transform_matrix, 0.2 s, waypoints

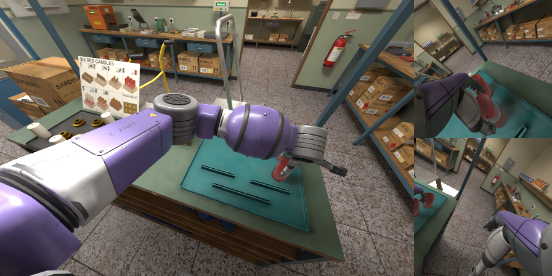R 301 -450 306, 0 0 -100, 97 -25 0, 96, tips 15 -12 123, 21 106 124, 4 106 125, -13 107 122. L 496 -153 86, 0 0 -100, -97 26 0, 68, tips 15 -5 124, 24 -88 125, 7 -88 126, -10 -40 66. Base. Camera 139 26 509, 66 23 -72, 32 -95 0
right matrix: 0.254 0.967 0.001 0.301 0.967 -0.254 0.001 -0.450 0.001 0.001 -1.000 0.306; gripper: 0.096; thumb: 0.015 -0.012 0.123; index: 0.021 0.106 0.124; middle: 0.004 0.106 0.125; ring: -0.013 0.107 0.122
left matrix: -0.259 -0.966 -0.001 0.496 -0.966 0.259 0.004 -0.153 -0.004 0.002 -1.000 0.086; gripper: 0.068; thumb: 0.015 -0.005 0.124; index: 0.024 -0.088 0.125; middle: 0.007 -0.088 0.126; ring: -0.010 -0.040 0.066
base: 0.000 0.000 0.000

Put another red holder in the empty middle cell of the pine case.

right matrix: 0.254 0.967 0.001 0.300 0.967 -0.254 0.001 -0.450 0.001 0.001 -1.000 0.306
left matrix: -0.259 -0.966 -0.001 0.496 -0.966 0.259 0.004 -0.153 -0.003 0.002 -1.000 0.086; gripper: 0.058; thumb: 0.015 -0.010 0.124; index: 0.024 -0.083 0.125; middle: 0.007 -0.083 0.126; ring: -0.010 -0.041 0.065
